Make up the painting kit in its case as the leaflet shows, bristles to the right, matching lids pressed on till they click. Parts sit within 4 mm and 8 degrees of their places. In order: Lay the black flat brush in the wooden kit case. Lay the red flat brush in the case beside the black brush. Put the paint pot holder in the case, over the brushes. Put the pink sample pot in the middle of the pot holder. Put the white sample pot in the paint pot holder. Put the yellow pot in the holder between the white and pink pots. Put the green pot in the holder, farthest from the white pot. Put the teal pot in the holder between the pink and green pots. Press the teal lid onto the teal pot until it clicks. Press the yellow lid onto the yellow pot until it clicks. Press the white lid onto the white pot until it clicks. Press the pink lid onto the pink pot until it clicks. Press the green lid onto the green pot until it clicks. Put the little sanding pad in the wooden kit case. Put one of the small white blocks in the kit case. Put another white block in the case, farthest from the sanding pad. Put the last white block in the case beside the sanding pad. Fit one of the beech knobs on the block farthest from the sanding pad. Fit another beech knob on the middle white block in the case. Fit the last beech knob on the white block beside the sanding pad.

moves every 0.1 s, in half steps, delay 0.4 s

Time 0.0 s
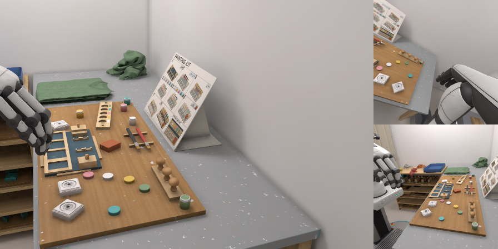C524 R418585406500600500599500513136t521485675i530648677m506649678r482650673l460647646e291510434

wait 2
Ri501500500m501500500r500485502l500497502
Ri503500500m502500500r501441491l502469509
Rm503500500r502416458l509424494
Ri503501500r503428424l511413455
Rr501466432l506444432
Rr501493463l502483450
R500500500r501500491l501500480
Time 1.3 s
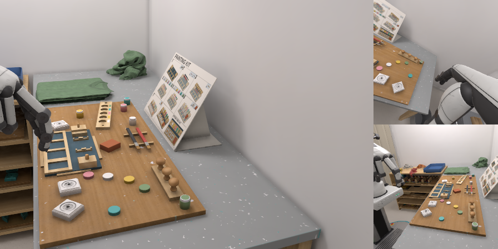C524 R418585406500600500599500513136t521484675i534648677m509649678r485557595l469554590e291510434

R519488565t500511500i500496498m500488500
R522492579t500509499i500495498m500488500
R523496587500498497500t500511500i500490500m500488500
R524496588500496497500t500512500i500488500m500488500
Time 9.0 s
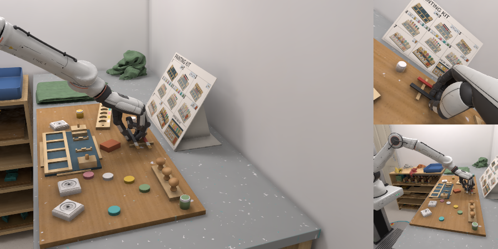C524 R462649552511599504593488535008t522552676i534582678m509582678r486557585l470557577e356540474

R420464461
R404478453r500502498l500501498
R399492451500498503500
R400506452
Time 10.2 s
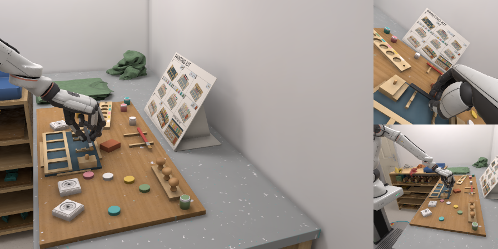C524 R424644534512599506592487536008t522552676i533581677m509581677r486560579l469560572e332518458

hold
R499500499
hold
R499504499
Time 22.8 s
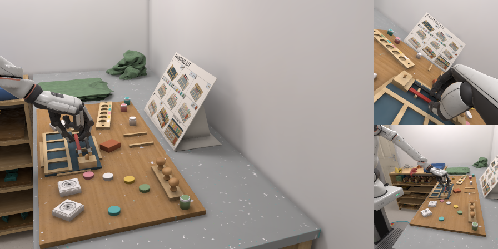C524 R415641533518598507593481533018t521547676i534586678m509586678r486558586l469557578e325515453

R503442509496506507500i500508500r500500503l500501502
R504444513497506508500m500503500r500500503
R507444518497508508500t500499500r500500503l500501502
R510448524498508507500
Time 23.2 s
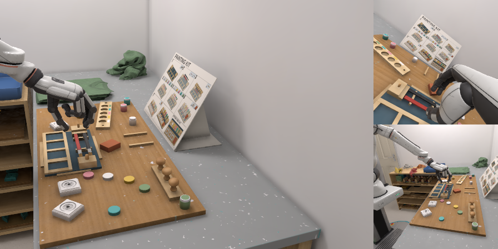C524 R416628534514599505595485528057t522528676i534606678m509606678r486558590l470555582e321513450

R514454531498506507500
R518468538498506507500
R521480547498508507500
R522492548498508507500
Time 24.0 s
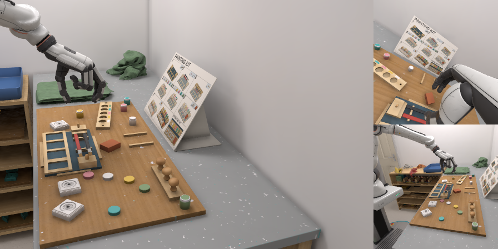C524 R421610547503600501598497518068t521522676i534611678m509611678r486557594l469556585e327517459

R508506520
R504504510
hold
hold
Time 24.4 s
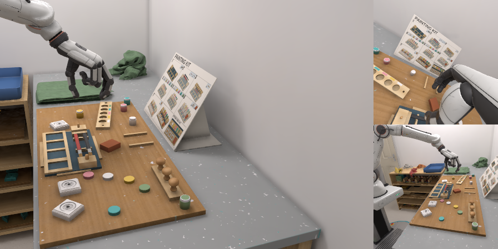C524 R425611557500600500599500515068t521522676i534611678m509611678r486557594l469556585e332522467

hold
hold
B501506500
B502517500
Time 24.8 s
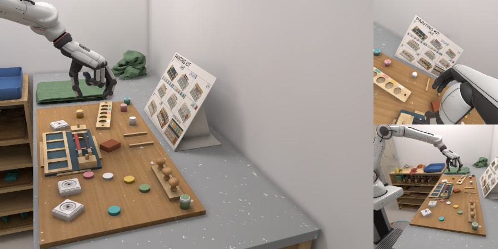C524 R426612559500600500599500515068t521522676i534611678m509611678r486557594l469556585e333523468

B503531500
R499500501499500501500 B505543500
B506553500
B507558500
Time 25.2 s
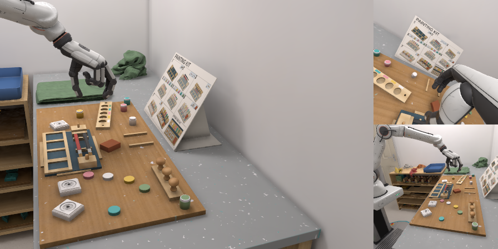C524 R426611560501600501599499515068t521522676i534611678m509611678r486557594l469556585e333523471

B507561500
B506558500
B506554499
B505544499
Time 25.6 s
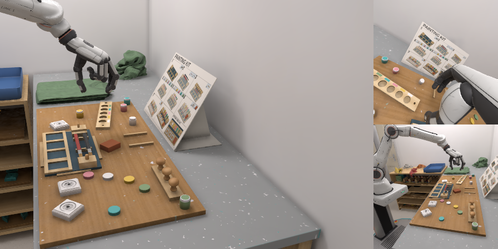C524 R425612580500600500599500515068t521522676i534611678m509611678r486557594l469556585e333523493

B504533500
B502519500
hold
hold
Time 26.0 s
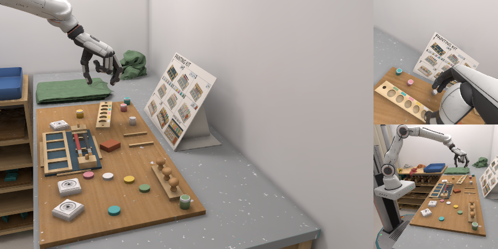C524 R425612605500600500599500515068t521522676i534611678m509611678r486557594l469556585e332523516

hold
hold
hold
R499504499e500508500
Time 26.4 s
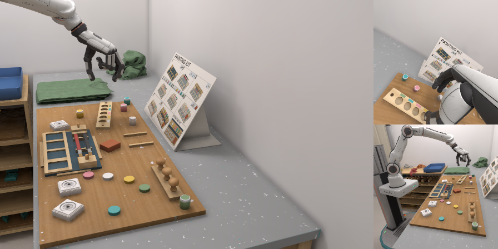C524 R425612611500600500599500515068t521522676i534611678m509611678r486557594l469556585e332523521

R499518496e500522500
R499536496e500536500
R500546497e501544501
R499548499e503544503
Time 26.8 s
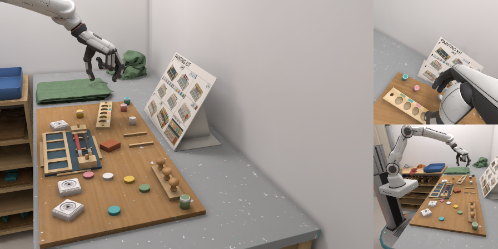C524 R425612611500600500599500515068t521522676i534611678m509611678r486557594l469556585e332524521

R497546497e501542501
R497538497e500540500
R499530499e500540500
R499520499e499536499
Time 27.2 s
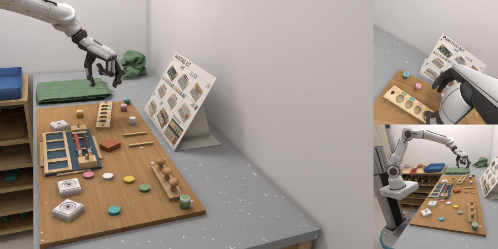C524 R425620611500600500599500515068t521522676i534611678m509611678r486557594l469556585e332532521

hold
hold
hold
hold
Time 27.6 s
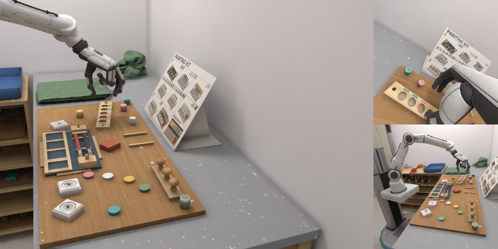C524 R425629611500600500599500515068t521522676i534611678m509611678r486557594l469556585e332541521

hold
R494508497
R493522496
R494546497
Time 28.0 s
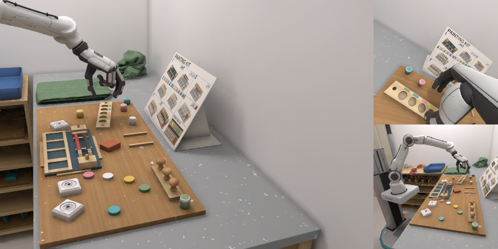C524 R425629611500600500599500515068t521522676i534611678m509611678r486557594l469556585e332541521

R497562497
R497562497
R497546497
R499524499
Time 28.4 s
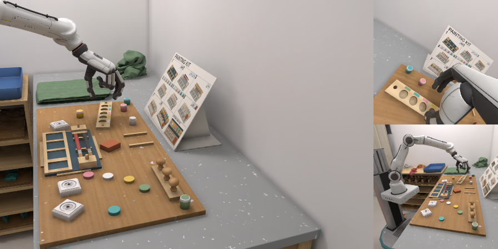C524 R424633611500600500599500515068t521522676i534611678m509611678r486557594l469556585e332542522

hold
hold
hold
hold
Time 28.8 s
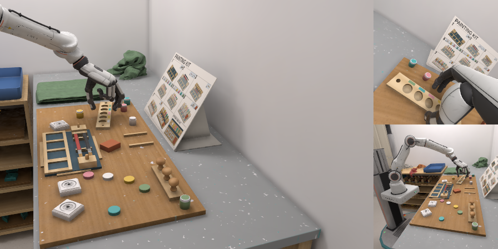C524 R424646611500600500599500515068t521522676i534611678m509611678r486557594l469556585e334544524

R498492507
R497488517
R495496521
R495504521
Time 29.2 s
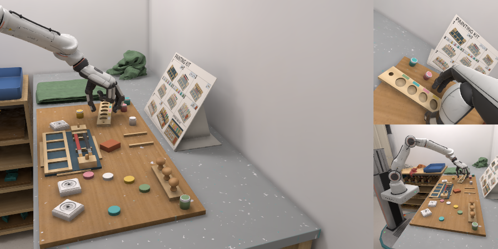C524 R424645611500600500599500515068t521522676i534611678m509611678r486557594l469556585e334544524

R496504513
hold
hold
hold
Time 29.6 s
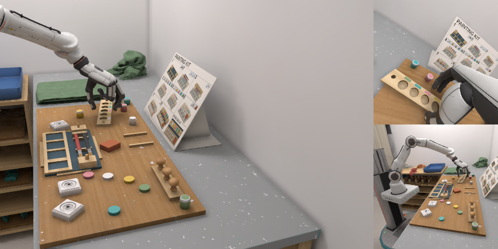C524 R424645615500600500599500515068t521522676i534611678m509611678r486557594l469556585e334545527

R498502507
R497508514
R497514511
R497514503501502499500
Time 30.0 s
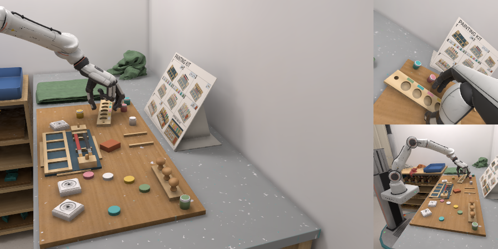C524 R423645616500600500599500515068t521522676i534611678m509611678r486557594l469556585e334546527

R499514499
R500510497
R500506497
hold
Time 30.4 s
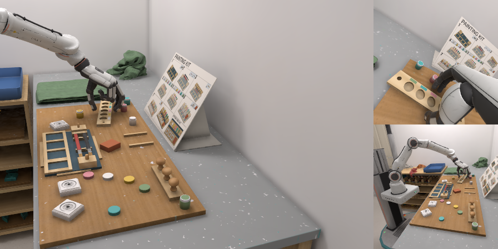C524 R423648618500600500599500514068t521522676i534611678m509611678r486557594l469556585e335547529

R497498497
Rt500503500i500497500m500497500
Rt500505500i500495500m500495500
Ri500495500m500495500
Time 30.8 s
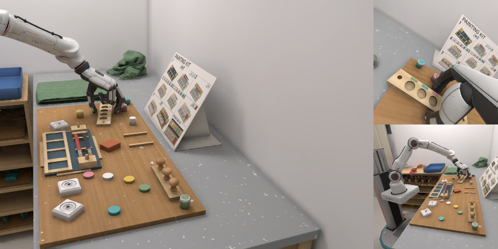C524 R423650618500600501599500514068t521522676i534611678m509611678r486557594l469556585e336548530

Rt500504500i500494500m500495500
Rt500504500i500494500m500495500
Ri500494500m500495500
Rt500504500i500499500m500495500
Rt500499500m500495500
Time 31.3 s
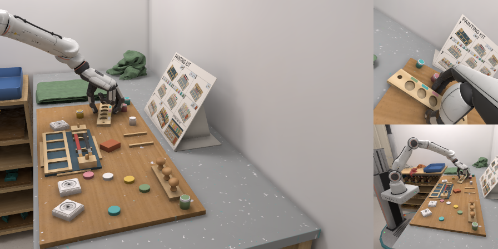C524 R423650618500600501599500514058t521526676i534605678m509606678r486557594l469556585e335548530

Rt500503499i500497499m500498499
Rt501510498i499493499m500496498r500500497l501500497
Rt501519497i499490498m500493497r500500496l501501496
Rt501519496i499491498m500492497r500500496
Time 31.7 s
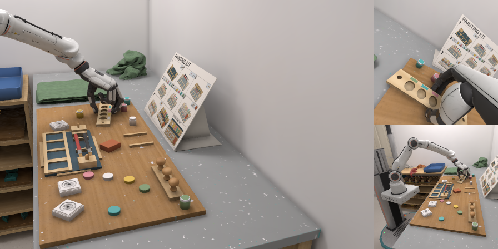C524 R423650618500600501599500514052t521528677i534602678m509601679r486557594l469556585e335548530

Rt501519497i499490498m500492498r500500496l501501496
Rm499491498r500500496
Rr500500496l501501497
Rr500501496l500501497
hold
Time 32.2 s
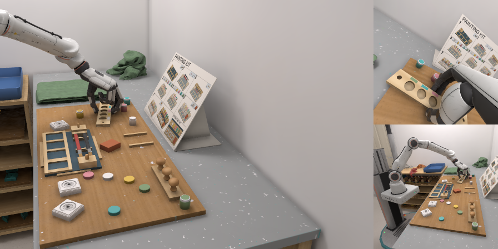C524 R423650618500600501599500514049t521530676i534600678m509600677r486557590l470557581e335548530

R500494497r500501496l500501497
R500474494500502500500
R499450487500508500500r499501496l500501497
R498436469500526500500
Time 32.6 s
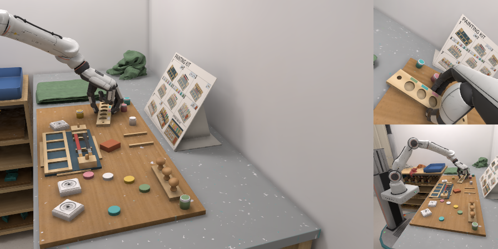C524 R423650618500600501599500514049t521530676i534600678m509600678r486558585l470558577e335548530

R496440450500548500500
R497454442500560500500t502519496r500502499l500500499
R497472442499564501500
R497484442499566501500
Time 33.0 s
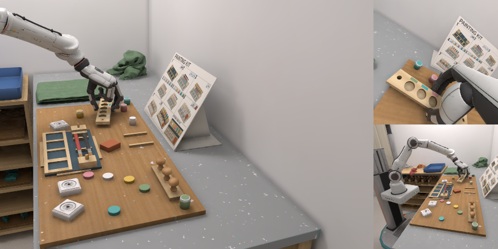C524 R423644616500600501600500509049t521530676i534599678m509600678r486559581l469559574e334546527

R497488442496566501500
R497492439496564501500
R497496439497566503500
R497500439497564503500
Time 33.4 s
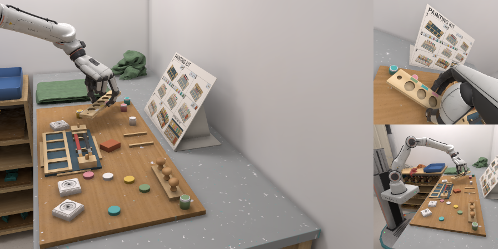C524 R423635604501600502594500465048t521530676i534600678m509600678r486560580l469559572e333545527

R498500438497564503500
R498500438497566503500
R499500439497566503500
R497502439497564503500
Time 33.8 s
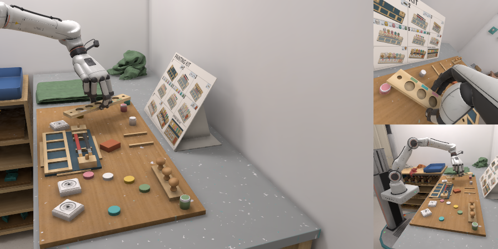C524 R422634592501600502566501425048t521530676i534600678m509600678r486560580l469559572e337549530

R498502438499564501500
R497500439499564501500
R497500439497564503500
R497502436497566503500
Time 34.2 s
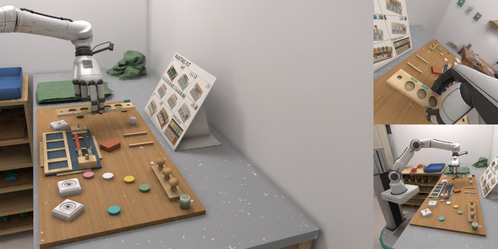C524 R422634579501600502523501403048t521530676i534600678m509600678r486560580l469559572e344554531

R497502436499566501500
R497500436500566503500
R497498436500566503500
R497500439500564503500
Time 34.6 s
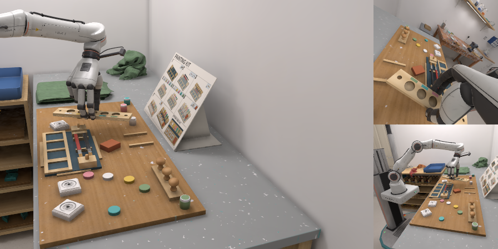C524 R422634566501600501476501403048t521530676i534600678m509600678r486560580l469559572e351556528

R497500436500564503500
R497502428500562503500
R497502419499558501500
R494510428500538500500
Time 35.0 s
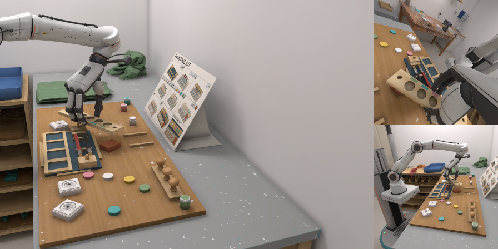C524 R422634553501600501432501427048t521530676i534600678m509600678r486560580l469559572e357556520

R495516446501516501500
R496512470
R497502489
hold
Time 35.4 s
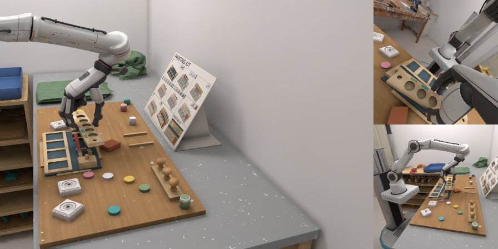C524 R421636536501600500407501464048t521530676i534600678m509600678r486560580l469559572e358552509

hold
hold
R497502497
R496506496499498499500
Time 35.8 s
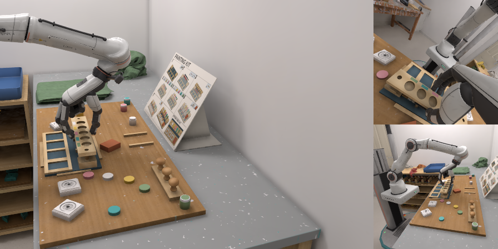C524 R421638533500600501406500466048t521530676i534600678m509600678r486560580l469559572e358551508

R497508497
R499508499
R497510497
R497510497
R499508499
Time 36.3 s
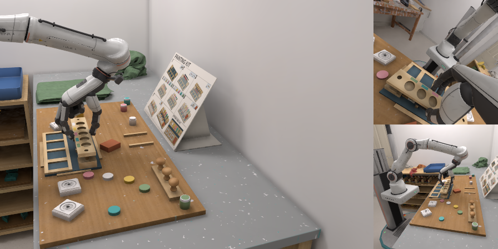C524 R420639532501600500406500465048t521530676i534600678m509600678r486560580l469559572e358551508

R499508499
R500506497
R500506497
R499504499
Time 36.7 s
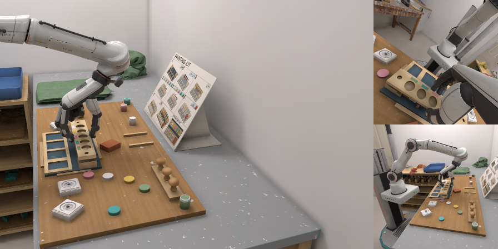C524 R420641532500600500406500465048t521530676i534600678m509600678r486560580l469559572e358551508

hold
hold
R497500497t500509499i499495499m500496499
Rt499500500i500499500m500499500
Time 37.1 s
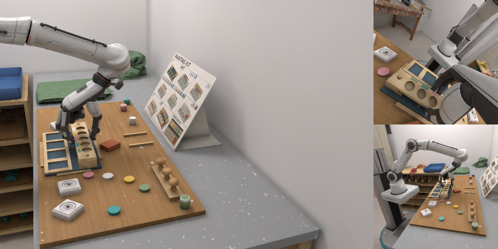C524 R420643532501600500406500465049t521529676i534600678m509600678r486560580l469559572e359552508

Rt500499500i500501500m500501500
R499500499t500499500i500502500m500502500
Rt500499500i500503500m500503500
Rt500498500i500503500m500503500
Rt500494500i500507500m500507500r500499502l501498504
Rt500495500r500497509l500498504
Rt500498500l501497508
Rr500499505l501498506
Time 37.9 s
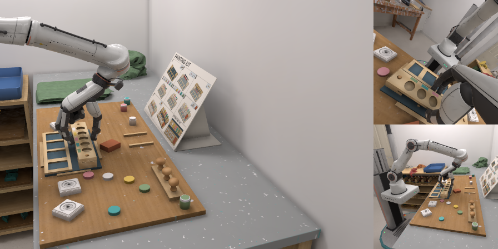C524 R420643532500600500406500465054t521527677i534602678m509603678r486560580l469559572e359552508

Rr500500503l501500505
R499494499r500500503l501500502
R500476503r500499504l500500503
R501460510500496500500t500503500i500497500m500497500r500500504l500499503
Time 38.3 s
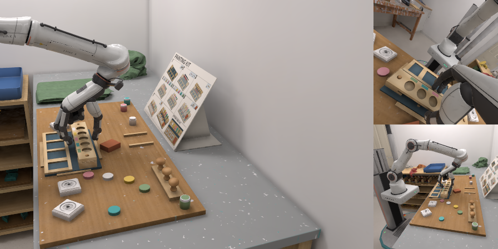C524 R420643532501600500406500465065t521523677i534609678m509609678r486557588l469556579e359552508

R504464527500476500500t500509500i500495500m500495500
R508482545500454500500t500505500i500495500m500495500l501500501
R508492548500440500500t500504500i500495500m500495500
R507496538500436500500t500503500i500495500m500495500
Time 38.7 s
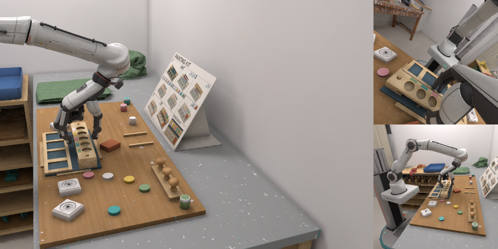C524 R421639534501600500407501464063t521524677i534608678m509609678r486557592l469555584e358551508

R505498534499434499500
R505498534499436499500t500499500i500499500m500499500
R507496535499438499500t500504499i500497499m500497499r500500499l500500499
R507496535499438499500t500502500i500499500m500499500r500499500l500500501
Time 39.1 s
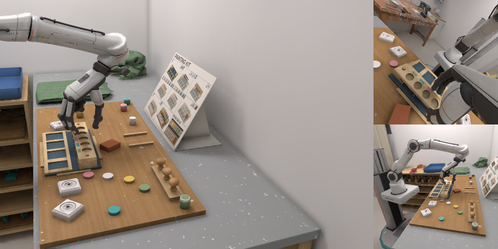C524 R423636543500600501429500430050t521530677i534602678m509602678r486557594l470555585e356553516

R507496538501436499500t501504500i500498500m500498500l500500499
R507496538501436499500t501509499i499496500m500496499r500500497l500501497
R508498540500438497500t500500501i500501500m500501500r499500500l501500500
R508498543500438497500t500498500r500500501l500500501
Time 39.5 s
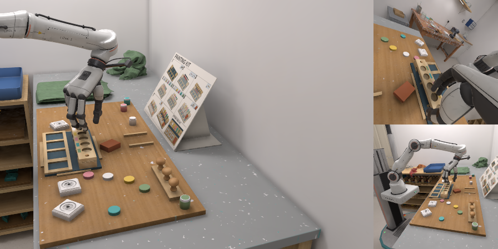C524 R425636550500600500469500405044t521533676i534598677m509599677r486557593l470555584e351551521

R506498544501438499500m500503501
R508496545501438499500
R508496545501438499500
R509496547503438497500
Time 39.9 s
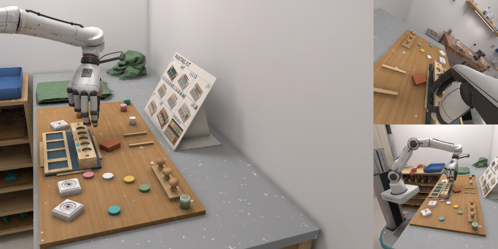C524 R426636558500600500511500401039t522537676i533597678m509597677r486557592l470556583e344548522

R509498552503436497500
R509496555503436497500
R511496557503438500500
R512496558503438500500
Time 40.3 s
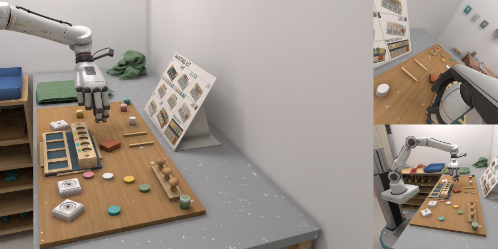C524 R429636569499600499555500417044t521534676i534599678m509600678r486557594l469556585e338543521

R513498562504436499500
R513498568504436499500
R515496572504438499500
R517496578504438499500
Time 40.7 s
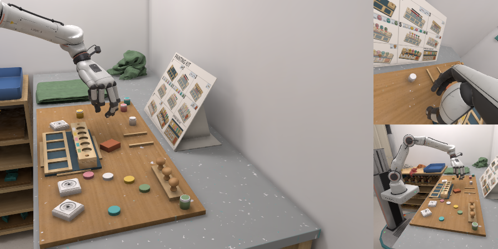C524 R431635581499600499588500452044t521534676i534599678m509600678r486557594l469556585e335541519

R520498587506442500500
R521500596506448500500
R523504598507462499500
R521510594507476499500
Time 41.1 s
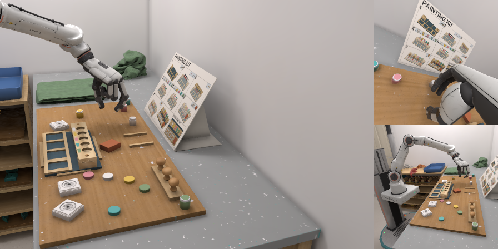C524 R435636599500600498600500504044t521534676i534599678m509600678r486557594l469556585e336542520

R516520571
R511526548504498499500
R505516523
hold
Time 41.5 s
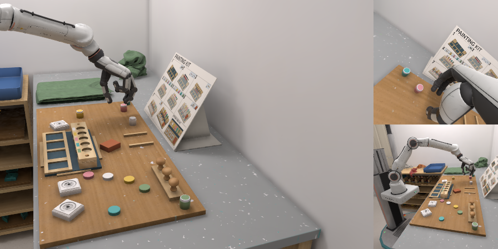C524 R440637620500600499594501534044t521534676i534599678m509600678r486557594l469556585e344552529

R500496497
hold
R499502499
R500512497
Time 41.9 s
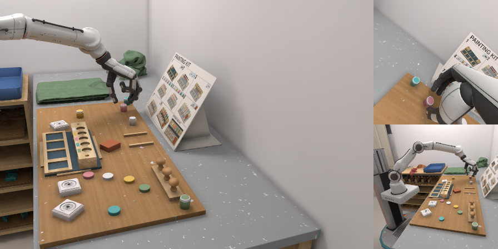C524 R442641627500600499594500535044t522534676i534599678m509600678r486557594l469556585e346557534

R500522497
R500522497
R499516499
R497512497
